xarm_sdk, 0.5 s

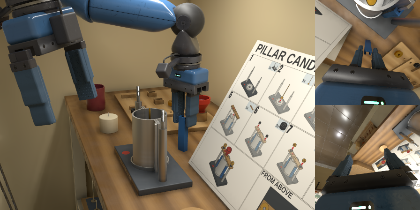R 342 -326 1082, 23 -10 -97, 49 87 3, 94. L 575 -10 928, 0 0 -100, -58 81 0, 29. Base. Camera 395 -861 1254, 13 94 -32, 99 -14 0
right.set_servo_cartesian([342.3, -326.5, 1082.1, 178.3, 14.2, 150.2])
right.set_gripper_position(850)
left.set_servo_cartesian([575.3, -10.0, 927.6, -179.9, -0.3, -144.4])
left.set_gripper_position(259)
base.move(0.0, 0.0, 0.0)

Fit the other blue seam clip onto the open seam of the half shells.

right.set_servo_cartesian([342.4, -326.4, 1082.2, 178.3, 14.2, 150.2])
left.set_servo_cartesian([570.0, -13.4, 928.6, -179.9, -0.4, -144.4])
base.move(0.0, -0.1, 0.0)
